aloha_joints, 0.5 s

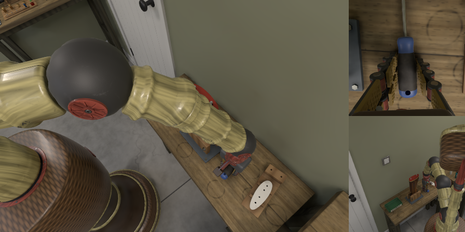R joints 46 55 20 72 0 31 -37, 503 -488 22, 1 -1 -100, -16 -99 1, 30. Torso joints 263. Base. Camera 267 -522 813, 32 40 -86, 62 -78 -13
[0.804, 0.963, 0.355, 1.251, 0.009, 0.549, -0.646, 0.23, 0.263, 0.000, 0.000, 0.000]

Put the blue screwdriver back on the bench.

[0.801, 0.974, 0.348, 1.240, -0.002, 0.570, -0.635, 0.35, 0.263, 0.000, 0.000, 0.000]
